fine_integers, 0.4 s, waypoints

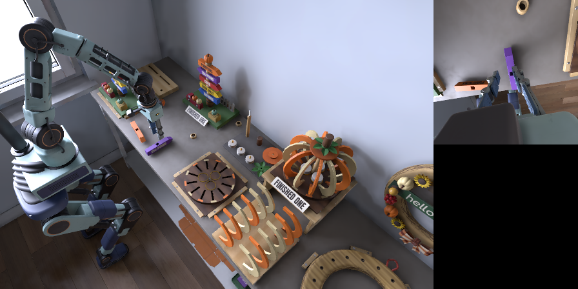R 415 -137 80, 1 0 -100, 8 -100 0, 36. Base. Camera 95 -972 1053, 39 49 -78, 77 -63 -1
41464,-13696,7965,-31381,-1256,-226,3570,0,0,0

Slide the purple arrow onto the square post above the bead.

40937,-15255,6995,-31313,-193,-123,3570,-2,11,0
